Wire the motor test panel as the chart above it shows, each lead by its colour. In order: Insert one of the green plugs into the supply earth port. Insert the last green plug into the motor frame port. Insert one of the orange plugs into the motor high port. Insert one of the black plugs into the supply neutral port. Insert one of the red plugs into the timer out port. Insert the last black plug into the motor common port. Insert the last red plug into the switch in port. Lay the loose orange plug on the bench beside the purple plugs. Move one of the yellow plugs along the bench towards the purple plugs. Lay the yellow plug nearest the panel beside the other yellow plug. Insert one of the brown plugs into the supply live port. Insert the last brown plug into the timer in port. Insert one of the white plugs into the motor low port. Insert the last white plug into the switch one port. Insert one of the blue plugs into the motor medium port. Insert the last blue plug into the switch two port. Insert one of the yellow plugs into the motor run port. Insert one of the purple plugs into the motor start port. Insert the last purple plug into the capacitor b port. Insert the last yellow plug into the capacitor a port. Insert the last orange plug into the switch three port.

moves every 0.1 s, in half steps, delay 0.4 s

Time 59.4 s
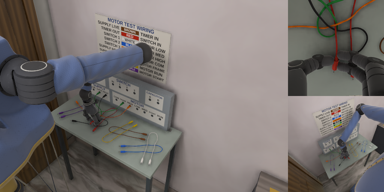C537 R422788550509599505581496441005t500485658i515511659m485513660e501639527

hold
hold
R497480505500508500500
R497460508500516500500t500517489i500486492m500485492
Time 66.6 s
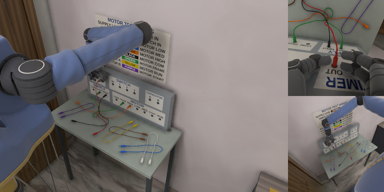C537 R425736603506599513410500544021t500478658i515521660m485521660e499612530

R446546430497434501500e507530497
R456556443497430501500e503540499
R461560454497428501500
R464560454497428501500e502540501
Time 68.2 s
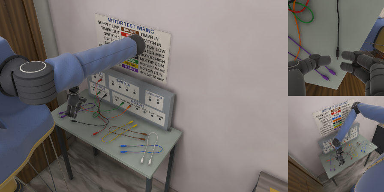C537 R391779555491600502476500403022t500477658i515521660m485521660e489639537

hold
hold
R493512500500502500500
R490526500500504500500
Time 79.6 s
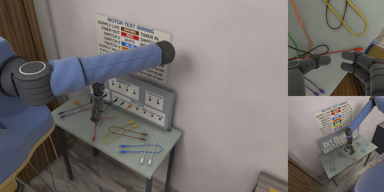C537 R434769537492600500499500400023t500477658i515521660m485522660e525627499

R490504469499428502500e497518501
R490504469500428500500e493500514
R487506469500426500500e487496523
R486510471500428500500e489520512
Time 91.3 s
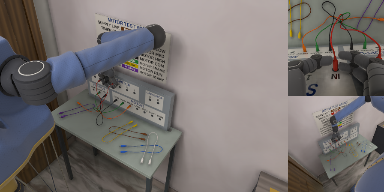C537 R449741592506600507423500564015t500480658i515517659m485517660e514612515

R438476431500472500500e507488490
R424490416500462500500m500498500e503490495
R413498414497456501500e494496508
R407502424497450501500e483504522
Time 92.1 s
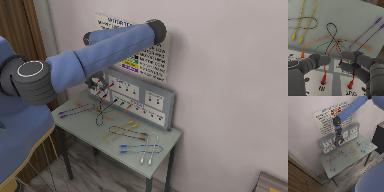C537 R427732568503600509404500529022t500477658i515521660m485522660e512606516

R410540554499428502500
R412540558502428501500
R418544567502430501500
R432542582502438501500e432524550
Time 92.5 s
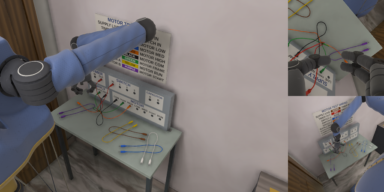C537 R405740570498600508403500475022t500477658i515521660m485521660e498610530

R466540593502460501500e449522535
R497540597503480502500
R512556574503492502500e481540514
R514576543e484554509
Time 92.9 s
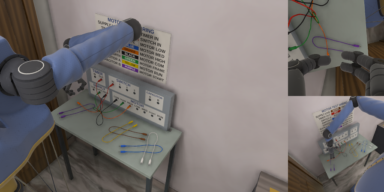C537 R387750585494600506429500430022t500477658i515521660m485521660e481616544

R506582519e485560507
R503582507e488556504
R500580500
R498574499
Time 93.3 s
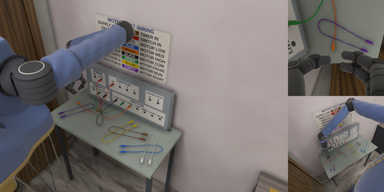C537 R387763602493600505437499423022t500477658i515521660m485521660e474624548

R501560498
R498542499
R498520499
hold
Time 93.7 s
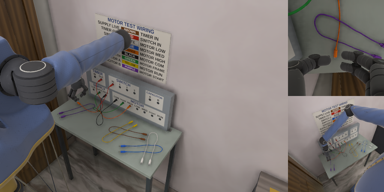C537 R388781603493600506436500423022t500477658i515521660m485521660e471636549

R498498499
R498498499
R498500499
R497510501500502500500
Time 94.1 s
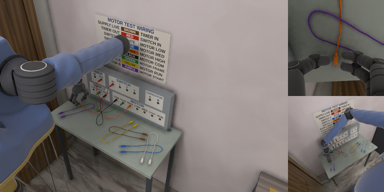C537 R388787603493600506436500423022t500477658i515521660m485521660e470641549

R496522499
R497526501500502500500
R498524499
R497512498
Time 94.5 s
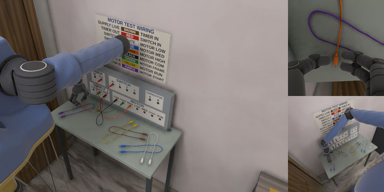C537 R388788603493600506436500423022t500477658i515521660m485521660e470642548

R498502499
R498500499i500501501
Rt500505500i500496501m500496500
hold
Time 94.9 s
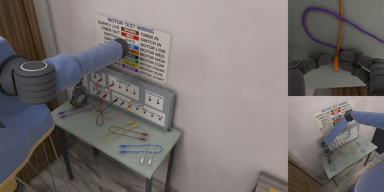C537 R388793603493600506435500424022t500477658i515521659m485521660e469646548

Ri500496501m500496500
Rt500503500i500496501m500496500
Rt500503500i500496500m500496500
Rt500503500i500496501m500496501
Rt500504500i500496501m500496501
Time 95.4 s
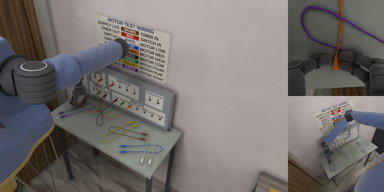C537 R388793602493600506435500424015t500481658i515518659m485518660e469646548

Rt500499500i500496501m500501500
Ri500496501m500501500
Ri500495500
hold
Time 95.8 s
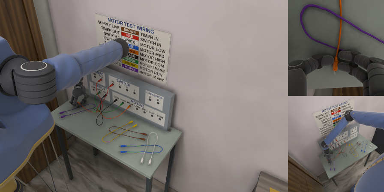C537 R388793603493600506435500424008t500484659i515514659m485514660e469646548

Ri500495501
hold
Ri500496501
Rt500501499i500500501m500499499
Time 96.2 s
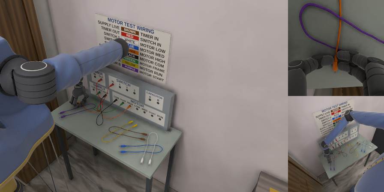C537 R388793603493600506435500424007t500483659i515510660m485515660e469646548

Rt500504498i500498499m500496498
R500496500
R500488500t500504499m500497499e498490503
R497474501
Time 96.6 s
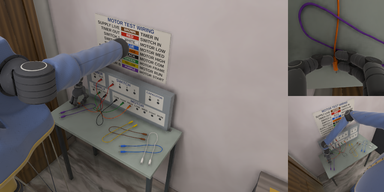C537 R388793602493600506435500424006t500482659i515506660m485515661e469646548

R496462499t500504499i500498499m500497499
R497462498t500504498i500497498m500496498
R498464499t500505498i500496498m500495498
R498474499
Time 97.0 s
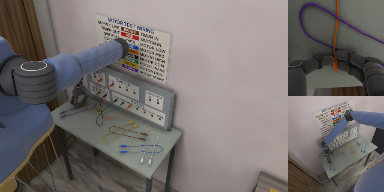C537 R388792603493600506435500424004t500484658i515506660m485514660e469643549

Ri500496498m500494498
Rt500506497i500495498m500493497
R497498501
Rt500507496i500495497
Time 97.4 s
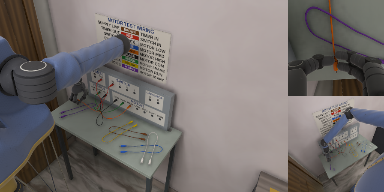C537 R388784603493600507435500424003t500485658i515506660m485514660e471639548

R496496495500498500500i500495497m500493496
R495496489500488500500
R494496481498476499500t500508496i500494497m500492496
R490496469498462499500t500509495i500493496m500491495
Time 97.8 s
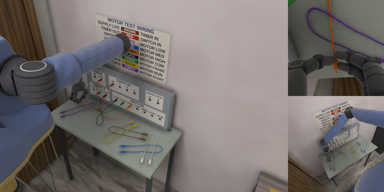C537 R388784603493600506435500424002t500485658i515505660m485514661e471639548

R489496459500450500500t500510495e493476507
R490496454501444498500i500493496m500490495e493470507
R488494453499442497500t500510494e490472508
R488496453498442499500t500511494i500492495m500489495e486474510
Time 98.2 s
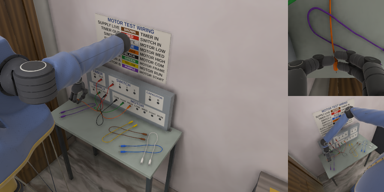C537 R387783600492600505446500416001t500485658i515505660m485514661e471636549

R487498455498444499500m500489494e500500500
R487504455498446499500t500512493i500491495m500488494e505516496
R492512463500454500500e493510503
R493526478501474498500e492526502
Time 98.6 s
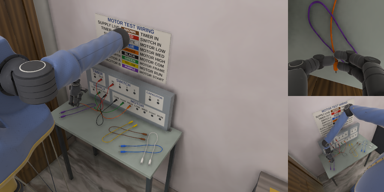C537 R385783590492600501486500401001t500486658i515504660m485514661e468629551

R494534491500490500500t500513492i500490494m500487493e502550494
R495534497i500491494e508560488
R498526499500500500500t500511493i500492495m500489494e507546490
R500512500t500505496i500500497m500495496
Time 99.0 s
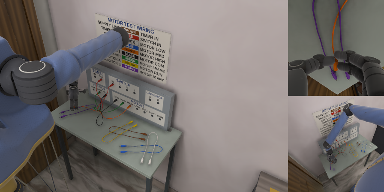C537 R384785581493600498523500403000t500486658i515504660m485514661e468633551

R498502499501500498500t500496500i500511500m500503499
Rt500491501i500514500m500508499
Rt500490502i500516501m500508500
Rt500494500i500510500
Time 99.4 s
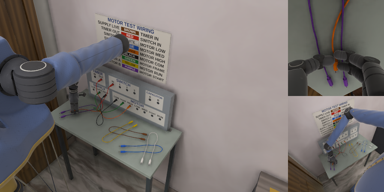C537 R383792580493600498526499403000t500486658i515504660m485514661e469641549

Ri500504500m500502500
Rt500500499
R498494499
R498480499
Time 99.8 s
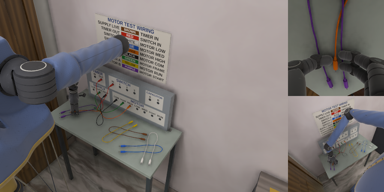C537 R383792580494600498526500403021t500477659i515520660m485521660e469641549

R498468499
R497464498
R497470498
R497482501
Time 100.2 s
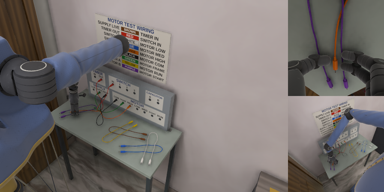C537 R383791580494600498526500403023t500477658i515522660m485522660e469640549

hold
hold
hold
R498488492500510500500
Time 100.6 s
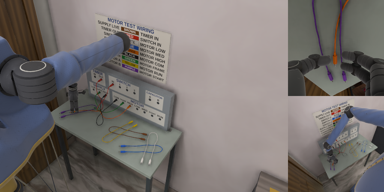C537 R383785580494600498526500403023t500477658i515522660m485522660e471636549

R500474486500522500500
R505458479500536500500
R507444468500550500500e539484478
R514440461500562500500e545482473
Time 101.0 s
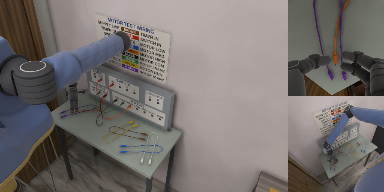C537 R383784580493600498525500403023t500477658i515522660m485522660e472636548

R525442456498568499500
R540452452498572499500
R554466450500572500500
R567480444500572500500e572502440
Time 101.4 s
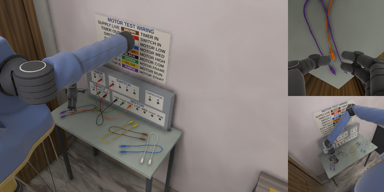C537 R385774575493600501492501400023t500477658i515522660m485522660e480632544

R576486443498572499500e573502436
R580490443499572497500e573504431
R580490443501572498500e568500428
R581492442499572497500
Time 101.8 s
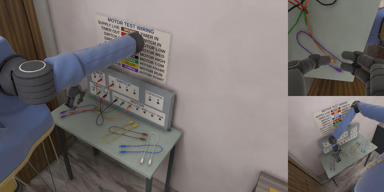C537 R396765564494600505441501419023t500477658i515522660m485522660e496632532

R581492442499572497500
R580492443499572497500
R581490442499570497500e556492422
R580490443499570497500e550488423
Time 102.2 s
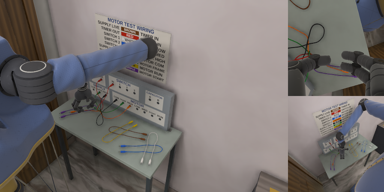C537 R414763552498600508407501463023t500477658i515522660m485522660e512632517

R580492446499572497500e551488418
R584492448498572496500
R589490459498570496500
R596494491499556497500
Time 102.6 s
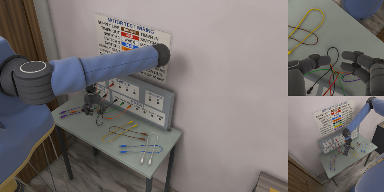C537 R434761539504600508402502517023t500477658i515522660m485522660e525631500

R601500526499540497500e530488431
R594504554498522499500e518484459
R583506574e506490485
R574518580e502504497
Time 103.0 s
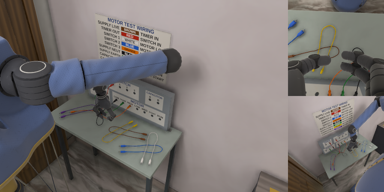C537 R454760530509600505424503565023t500477658i515522660m485522660e535628481

R564532570501500498500e498514506
R547550549
R529566529
R510572514
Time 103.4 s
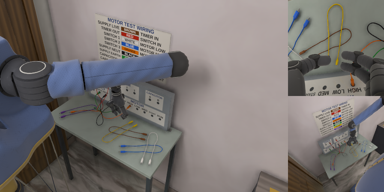C537 R475762543509600503434504575023t500477658i515522660m485522660e537627477

R498572503e489546512
R495560497e492534509
R495546497
R497528498
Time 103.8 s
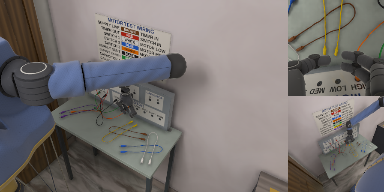C537 R485775553510600502435505576023t500477658i515522660m485522660e535634481

Rm500500501
R496498499
Rm500500501
hold
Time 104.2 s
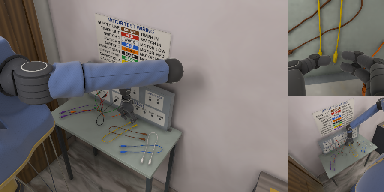C537 R485787553510599503434504575023t500477658i515522660m485521660e533640482

hold
R497506498
R498520496
R498526496
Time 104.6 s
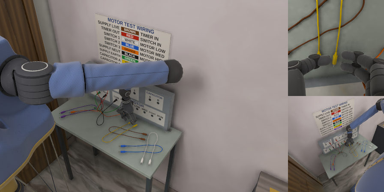C537 R485787553510599503434504575023t500477658i515522660m485522661e533640482

R499524497m500500499
R498514499
hold
R498500499
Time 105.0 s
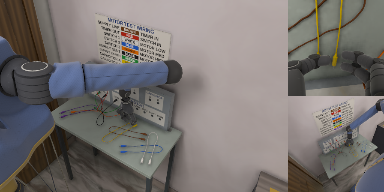C537 R484790553510599503434504575023t500477658i515522660m485522661e533642483

Rt500505500i500496500m500495500
hold
Ri500496500m500495500
Rt500503501i500496501m500495500
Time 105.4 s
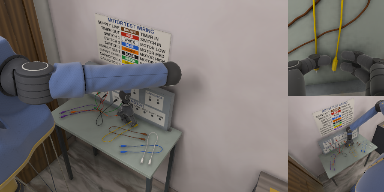C537 R485793553510599503434505575022t500477658i515521659m485522660e532643483

Rt500503501i500496501m500495500
Rt500503500i500496500m500495500
Rt500504500i500495500m500495500
Rt500499500m500498500
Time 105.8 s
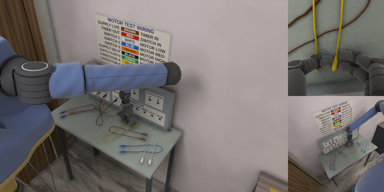C537 R485793553510599503434505575013t500482658i515517659m485517660e532643483

Ri500496501m500501500
Ri500496501
Ri500495501
Ri500495500
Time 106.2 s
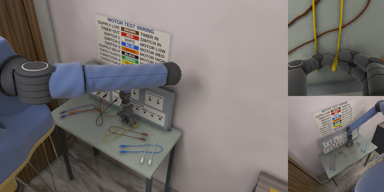C537 R485793553510599503434504575005t500485659i515512659m485513660e532643483

Ri500495500
Rt500503499i500500499m500498499
R497496498t500505498i500499499m500497498
R497488498
